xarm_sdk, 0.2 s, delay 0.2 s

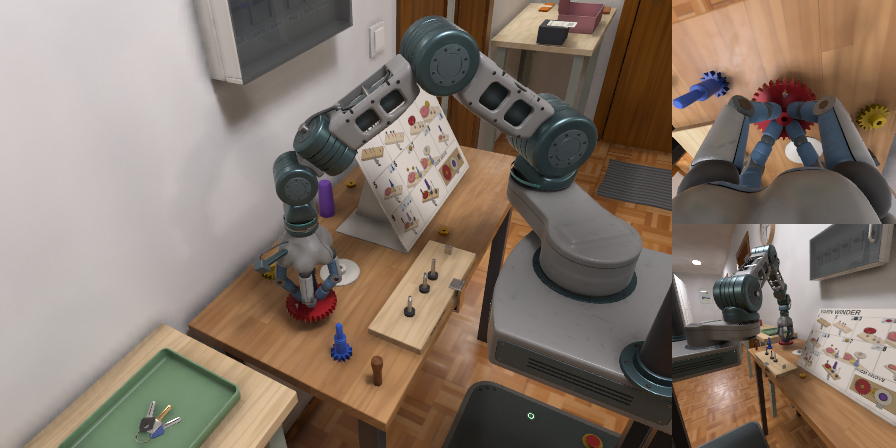R 499 174 822, 0 0 -100, 53 -85 0, 16, tips 0 -18 157, 19 0 157, 0 17 157, -16 0 157. Base. Camera 56 713 1500, 45 -66 -60, -85 -52 -7
arm.set_servo_cartesian([498.6, 174.2, 822.1, -180.0, 0.1, 32.3])
arm.set_gripper_position(84)
arm.move_thumb(0.0, -18.1, 156.5)
arm.move_index(19.0, 0.0, 157.0)
arm.move_middle(0.0, 16.7, 156.5)
arm.move_ring(-16.0, 0.0, 157.1)
base.move(0.0, 0.0, 0.0)

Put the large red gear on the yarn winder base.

arm.set_servo_cartesian([413.5, 135.9, 857.6, -179.7, 0.9, 38.6])
arm.set_gripper_position(4)
arm.move_thumb(0.0, -4.1, 149.3)
arm.move_index(-2.5, 0.0, 145.3)
arm.move_middle(0.0, -3.4, 145.4)
arm.move_ring(5.8, 0.0, 144.7)
base.move(-0.1, 0.0, 0.0)
